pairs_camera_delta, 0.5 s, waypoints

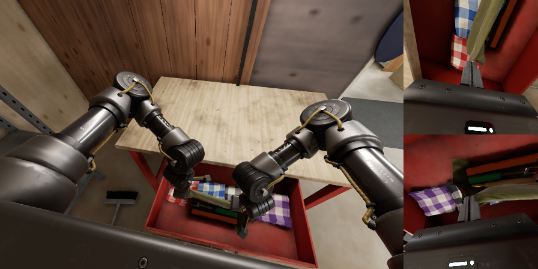R 160 294 611, 3 51 86, -98 -14 12, 2. L -64 225 643, 2 50 86, -18 85 -49, 1. Base. Camera 1458, 0 -64 -77

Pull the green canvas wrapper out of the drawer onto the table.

R: position x=+8 y=-26 z=+12 rotation rx=+2.9 ry=+0.1 rz=-0.1 grip=-2 | L: position x=+6 y=-24 z=+13 rotation rx=+2.7 ry=+0.3 rz=-0.4 grip=-1 | base forward=+0 left=+0 turn_left=+0.0
